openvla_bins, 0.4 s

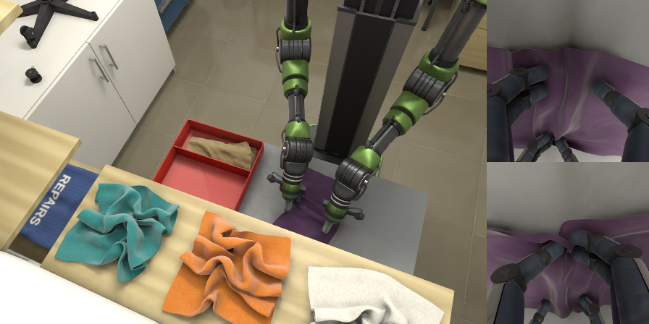R 171 136 1243, 17 51 85, 41 -82 41, 7, tips 0 -13 145, 12 10 145, -12 12 146. L 277 189 1206, -1 42 91, -41 82 -39, 49, tips 0 36 144, 12 -30 145, -12 -30 146. Base. Camera 1183, -8 -48 -88

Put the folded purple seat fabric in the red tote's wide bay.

128 128 128 128 128 128 17 128 128 128 128 128 128 128 128 128 127 126 125 129 128 128 93 128 129 129 128 128 128 128 129 129 128 128 128
